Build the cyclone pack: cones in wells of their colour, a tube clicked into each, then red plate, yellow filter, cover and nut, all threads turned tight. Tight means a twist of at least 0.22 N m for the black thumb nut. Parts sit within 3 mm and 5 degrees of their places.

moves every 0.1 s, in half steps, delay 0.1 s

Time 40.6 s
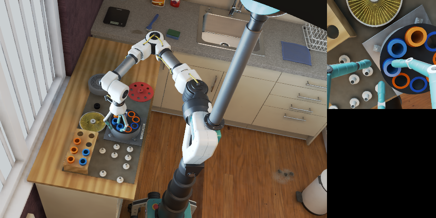C550 R484870515500600500594500535046t500470700i526515699m475515699e524785592

R395498382
R395500380
R397500382
R399500388e411498394
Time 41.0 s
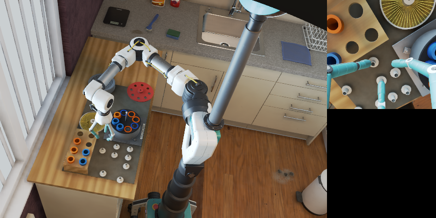C550 R468870497501600500594499535046t500470700i526515699m475515699e505785576

R411498401
R425498414
R443498434
R460498453
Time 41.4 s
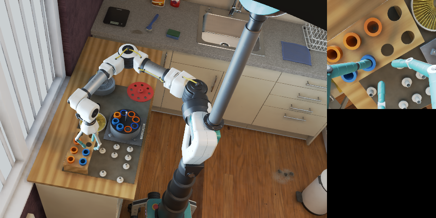C550 R455871484501600500594499535046t500470700i526515699m475515699e494785562

R476496472
hold
hold
R501498496
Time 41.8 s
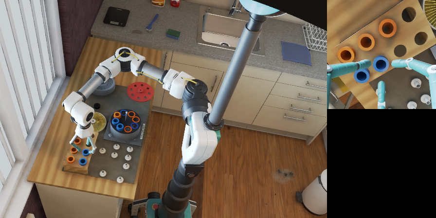C550 R452870480500600500594500535046t500470700i526515699m475515699e492785558

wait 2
R501514496
R501530498
R501540498
R501542498
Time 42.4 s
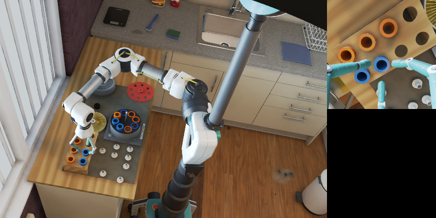C550 R452873480500600500594500535046t500470700i526515699m475515699e492787558

R501536496
R503528497
hold
hold
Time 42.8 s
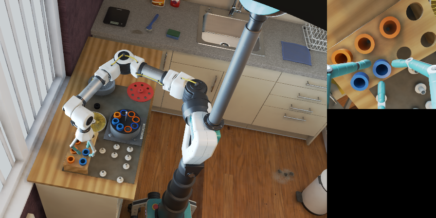C550 R452879480500600500594500535046t500470700i526515699m475515699e492789557

hold
Rt500503500i498499500m502499500
Rt500505500i496498500m504498500
Rt500505500
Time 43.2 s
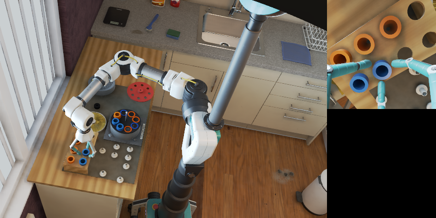C550 R452879480500600500594500535042t500473700i524514699m476514699e492790557

Rt500504500i496498500m504498500
Rt500504499i496497499m504497499
Rt500511497i487492496m512493496
Rt500518494i478487492m521488492
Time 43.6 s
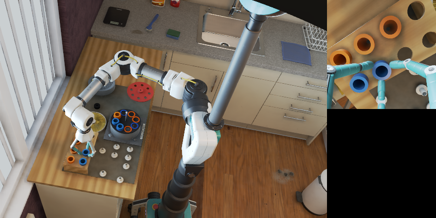C550 R452879480500600500594500535034t500477699i521512699m480512699e492790557

Rt500519494i476487492m523487492
R503496499t500517495i478487492m521487493
R503478499t500515495
R503454499i480488493m519487493
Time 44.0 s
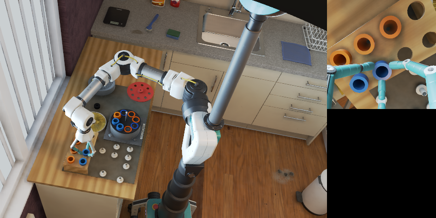C550 R452879480500600500594500535032t500479698i520512699m481512699e492789558

R503418499t500514496i480489493m518488493
R507394503
R535390521m519488493
R564402545
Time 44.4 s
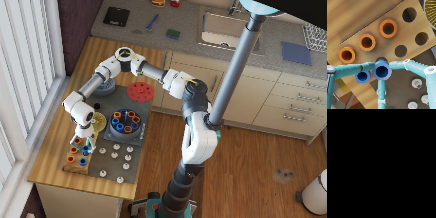C550 R452866481500600500594500535032t500479698i520512699m481512699e493784560

R594424569e561460589
R612444584
R621462592
R625474594
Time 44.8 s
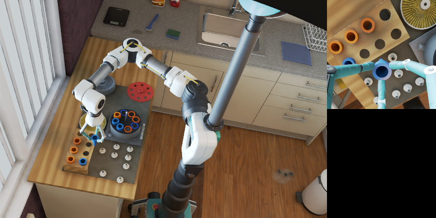C550 R467856492499600499594501535032t500479698i520512699m481512699e503778574

R625482594
R625488594
R627492594
R627498594
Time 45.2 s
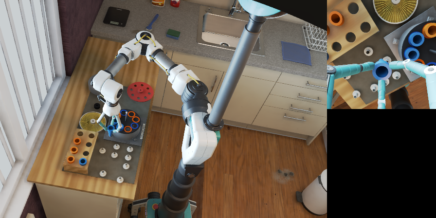C550 R485854507499600499594501535032t500479698i520512699m481512699e519779589

R624504591
R616510584
R603516573
R586518560
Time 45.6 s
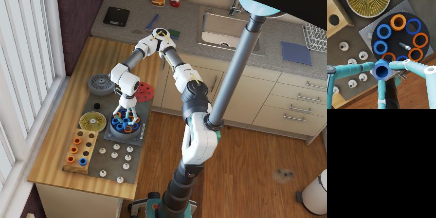C550 R503855521499600499594501535032t500479698i520512699m481512699e540782601

R564516545
R546514532
R528508517
hold
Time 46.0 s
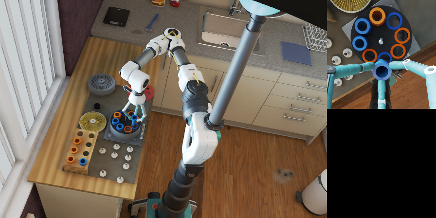C550 R512858527500600499594500535032t500479698i520512699m481512699e552784605

hold
hold
hold
R500518500
R500536500
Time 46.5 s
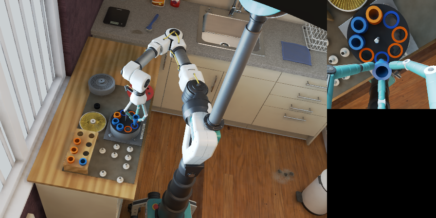C550 R512858527500600500594500535032t500479698i520512699m481512699e553784605

R500556500
R500564500e509508503
R501564498e506506502
R501558498t500513497i479489493
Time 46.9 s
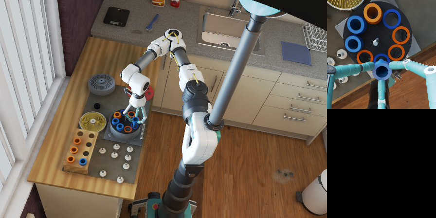C550 R512866528500600500594500535032t500479698i520512699m481512699e552785605

R503548497
R503536499t500510498i484492495m514491495
R503524499t500504499i495497499m505497499
R503514499t500500499i501500500m500501500
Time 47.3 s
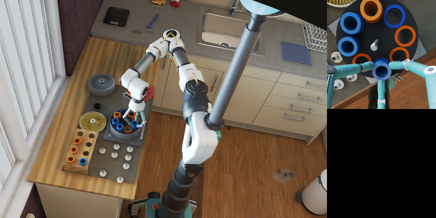C550 R512874528500600500594500535032t500478699i520512699m480511699e552786605

R501506496t500499499i501501500m499501500
Rt500499500i502501500m499501500
Rt500498500i502501500m498501500
Rt500497500i503502500m497502500
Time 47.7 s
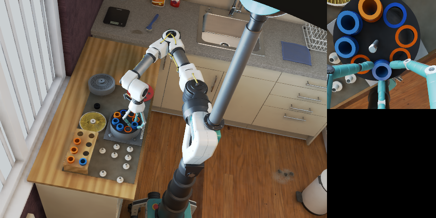C550 R512875528500600500594500535037t500476699i522513699m479513699e551787605

Rt500497500
Rt500497501i502501500m498501500
R501494498m498501500
R500482496t500498500i501500500
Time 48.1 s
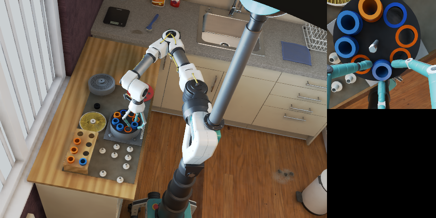C550 R512875528500600500594500535044t500472699i525515699m476515699e551787605

R493466489t500499500
R473462464502496501500t500499500
R451466437500492500500
R428480413500490500500e373488451
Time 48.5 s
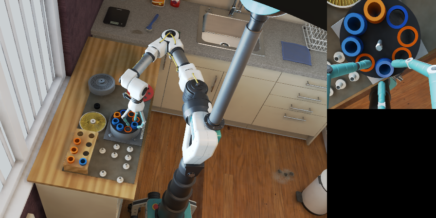C550 R509871525500600500593500536046t500470699i525515699m475515699e545786603

R412488399500488500500
R402496397500488500500
R393498404499488502500
R383500420499488502500
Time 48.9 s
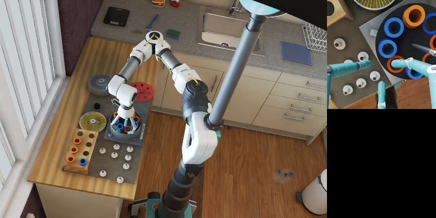C550 R494870510501600500591499542046t500470699i525515699m475515699e523784592

R372500437499488502500
R364500458499486502500
R360500474499486502500e444498449
R357500483499486502500
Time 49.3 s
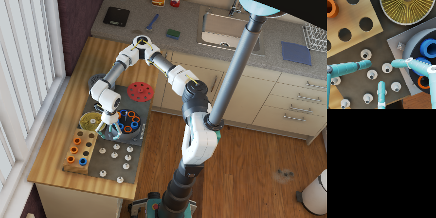C550 R474870502501600500588499548046t500470699i525515699m475515699e510785582

R356498485499488502500
R364498481499488502500
R372498476501488503500
R392498475501490503500
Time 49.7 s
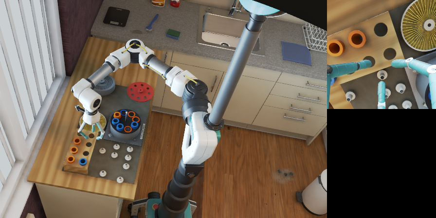C550 R453871500501600500584499554046t500470699i525515699m475515699e502785573

R410498473501492503500
R434498476
R454498481
R475496486
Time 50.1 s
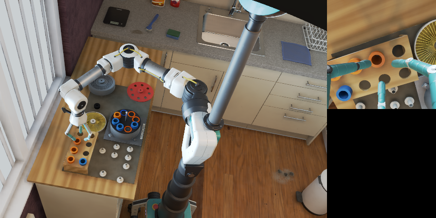C550 R440871497501600500582499557046t500470699i525515699m475515699e496786565

R488496491
hold
hold
hold
hold
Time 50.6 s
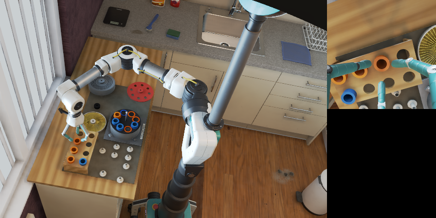C550 R439870496500600500582500557046t500470699i525515699m475515699e495786563

R500514500
R498528499
R498540499
R498542499
R501536498
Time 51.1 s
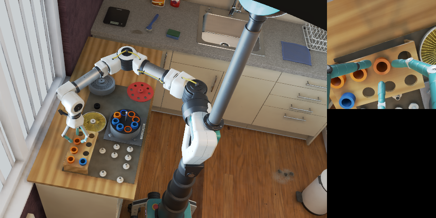C550 R438875496500600500582500557046t500470699i525515699m475515699e495788563

R503528499
hold
hold
hold
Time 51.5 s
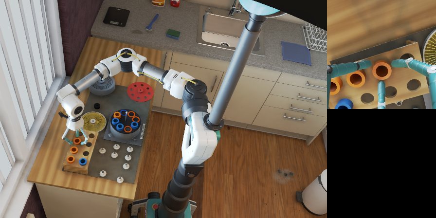C550 R438879496500600500582500557046t500470699i525515699m475515699e495790562

Rt500502500i498499500m501499500
Rt500504500i496498500m503497500
Rt500504500
Rt500504500i496498500m503498500
Rt500501500i499499500m501500500
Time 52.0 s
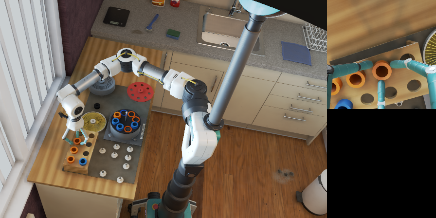C550 R438879496500600500582500557038t500474699i522513699m477513699e495790562

R503498499t500506499i492495498m508496498
Rt500501500i499499500m501500500
Rt500504499i494497499m505497499
Rt500512497i485491495m515492496
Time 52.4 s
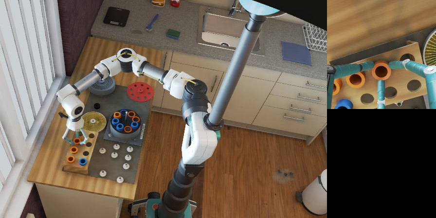C550 R438879496500600500582500557034t500476699i520511699m479512699e495790563

Rt500519494i476486490m524486491
R503494497t500517494i477487491m523487491
R503478497t500514495i481489493m519489493
R503456497t500512497i483489494m518490494e502480505
